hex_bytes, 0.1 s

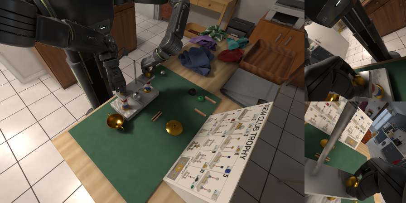R -120 483 426, 0 100 0, 43 0 -90, 11, tips 15 23 104, 13 56 105, 6 37 53, -9 36 47, -18 35 43. L -7 482 553, 0 100 0, 99 0 -15, 12, tips 14 -22 104, 12 -56 105, 6 -37 53, -9 -36 47, -18 -35 42. Base. Camera 657, 2 79 61, 100 -3 0

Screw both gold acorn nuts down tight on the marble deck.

8008008008018015D4FFF7F57A580E80285980D80080080080080080080080080080080280C7E37FE5D3FFF7FF86781A7F479881A800800800800800800800800800800800800
